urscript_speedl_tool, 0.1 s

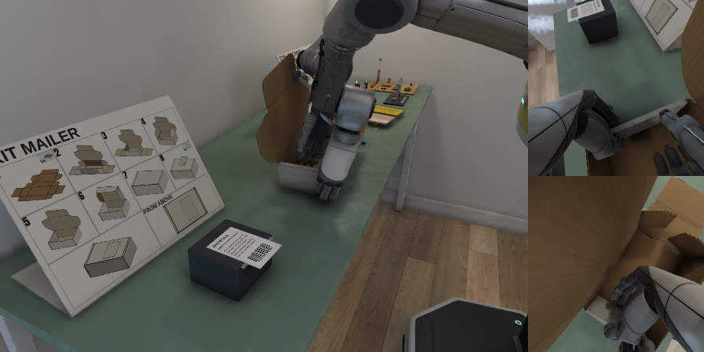R 97 405 936, -44 68 -59, 25 72 65, 44, tips 14 20 134, 25 81 135, 7 81 135, -11 82 132. L 149 468 878, -3 83 56, 32 -52 79, 7, tips 16 -37 134, 24 -60 134, 6 -62 134, -11 -63 132. Base. Camera 1282, 0 45 89, 100 0 0

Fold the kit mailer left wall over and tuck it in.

speedl(in_tool([-0.001, 0.060, 0.013, 0.09, -0.06, -0.02]), a=5) # right
rq_move(131) # right
set_thumb([-0.011, -0.036, 0.000]) # right
set_index([0.000, 0.034, 0.000]) # right
set_middle([0.000, 0.035, -0.001]) # right
set_ring([0.000, 0.035, -0.008]) # right
speedl(in_tool([0.000, 0.000, 0.000, 0.00, 0.00, 0.00]), a=5) # left
rq_move(255) # left
set_thumb([0.000, 0.000, 0.000]) # left
set_index([0.000, 0.000, 0.000]) # left
set_middle([0.000, 0.000, 0.000]) # left
set_ring([0.000, 0.000, 0.000]) # left
set_base([0.000, 0.000, 0.00])
